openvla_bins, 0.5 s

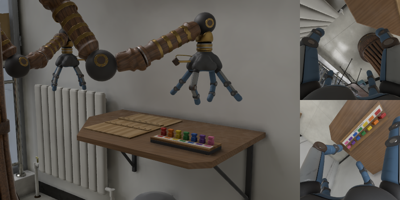R 206 -5 1375, 1 99 16, 62 -13 77, 69, tips 0 -45 179, 143 0 160, 0 44 179, -143 0 160. L -454 -79 2001, 0 99 17, 88 8 -47, 195, tips 0 110 179, 110 0 179, 0 -110 179, -110 0 179. Camera 432, 0 -99 -17

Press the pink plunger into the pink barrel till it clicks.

115 123 128 128 128 128 91 128 128 128 128 128 128 128 128 128 128 128 128 128 128 128 128 128 128 255 128 128 128 128 128 128 128 128 128 128 128 128
